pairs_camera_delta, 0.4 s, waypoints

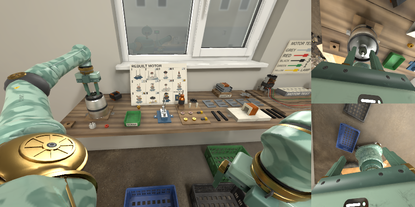R 199 232 255, 1 84 54, 64 41 -65, 110. L -366 -63 660, -1 85 52, 99 -7 15, 40. Base. Head 50 32. Camera 454, 0 -85 -53

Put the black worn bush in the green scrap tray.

R: position x=+0 y=+0 z=+0 | L: position x=+0 y=-1 z=+0 grip=-40 | base forward=+0 left=+0 turn_left=+0.0
